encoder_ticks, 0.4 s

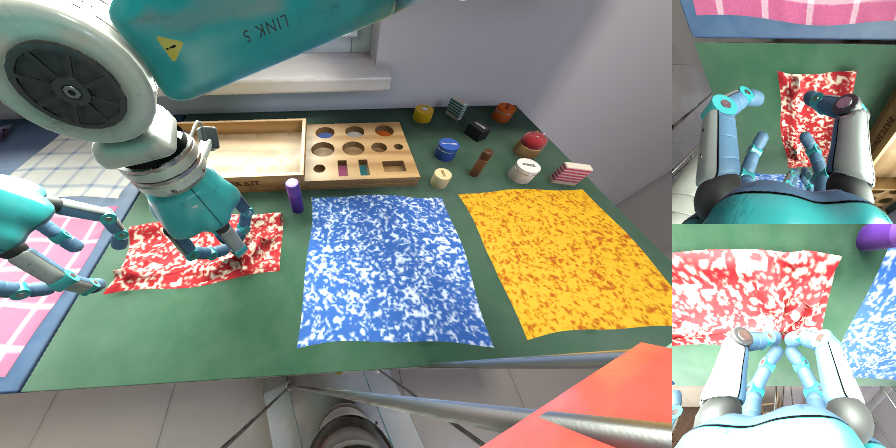R joints 68 6 -85 82 -113 79 63, 342 50 834, -1 -2 -100, -88 -47 1, 11, tips 0 -13 120, 10 0 120, 0 11 120, -10 0 120. L joints 61 53 -84 115 -113 73 105, 360 209 860, 0 1 -100, 89 45 0, 60, tips 0 36 123, 37 0 123, 0 -37 123, -37 0 123. Torso joints 520. Base. Head -22 55. Camera 143 -27 1103, 53 -21 -82, -37 -93 0
2822,2117,1082,2976,762,2951,2762,11,0,-13,120,10,0,120,0,11,120,-10,0,120,2744,2647,1090,3358,764,2880,3241,60,0,36,123,37,0,123,0,-37,123,-37,0,123,520,0,0,2048,1798,2674

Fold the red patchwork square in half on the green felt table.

2818,2116,1079,2972,759,2947,2761,22,0,-18,123,18,0,123,0,18,123,-18,0,123,2744,2647,1090,3358,765,2880,3240,60,0,36,123,37,0,123,0,-37,123,-38,0,123,520,0,0,2048,1797,2672
